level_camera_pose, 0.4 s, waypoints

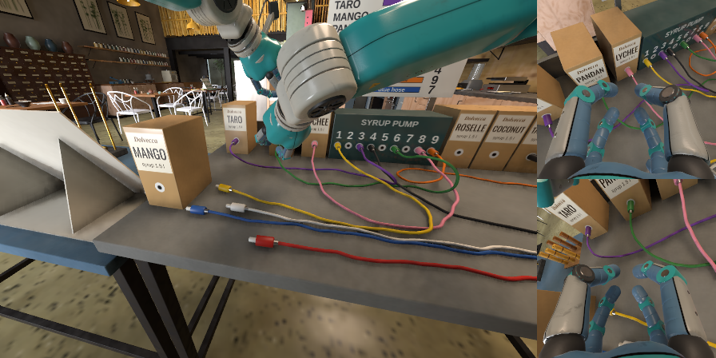R 20 117 406, -14 56 82, 22 82 -52, 25, tips 0 -19 123, 19 0 123, 0 19 123, -20 0 123. L 34 17 500, 55 57 61, 80 -58 -18, 31, tips 0 22 124, 22 0 124, 0 -22 124, -23 0 124. Base. Head -9 28. Camera 245, 0 46 89, 100 0 0
R505529352486556582522582448025t500500500i500500500m500500500r500500500 L509504375555557561580442482031t500500500i500500500m500500500r500500500 B500500500 E500500

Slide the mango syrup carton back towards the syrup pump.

R505530352486555582523583449025 L509504375555557561580442482126t500551499i572500486m500450500r433500490 E501500
